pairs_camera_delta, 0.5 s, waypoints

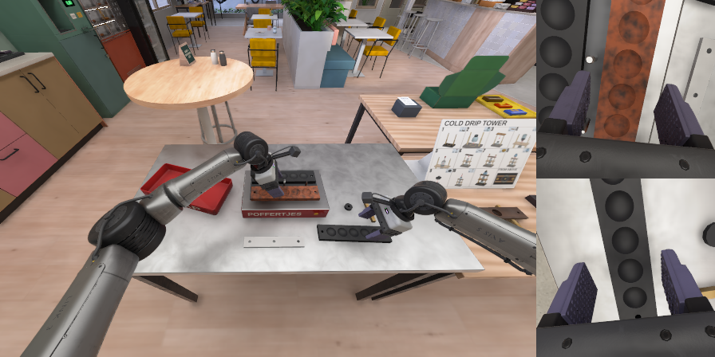R 319 149 563, -40 59 70, 3 -75 66, 65. L 29 21 593, 43 59 68, 1 75 -66, 64. Base. Head 0 49. Camera 591, 0 -66 -75

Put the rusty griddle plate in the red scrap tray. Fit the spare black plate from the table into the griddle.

R: position x=+2 y=+31 z=+36 rotation rx=+0.0 ry=+0.4 rz=-0.3 grip=+10 | L: position x=+0 y=+24 z=+26 | base forward=+0 left=+0 turn_left=+0.0
